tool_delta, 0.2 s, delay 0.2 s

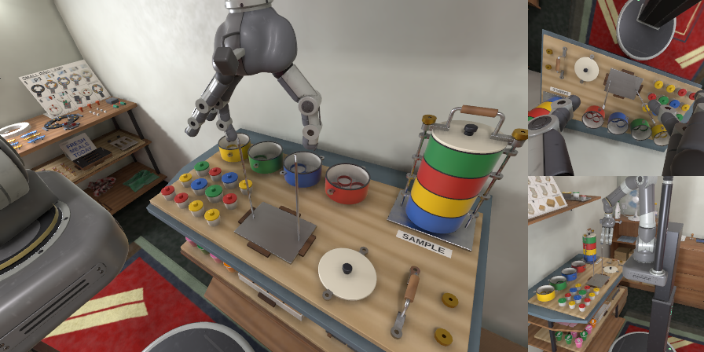R -19 204 372, 1 100 -1, -93 1 36, 119, tips 0 -74 176, 30 125 157, 0 67 178, -30 125 157. Base. Camera 582, -7 62 78, 99 11 0

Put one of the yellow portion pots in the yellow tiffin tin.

R490601537499499479471t500512500i500500500m500481500r500500500 B500500500
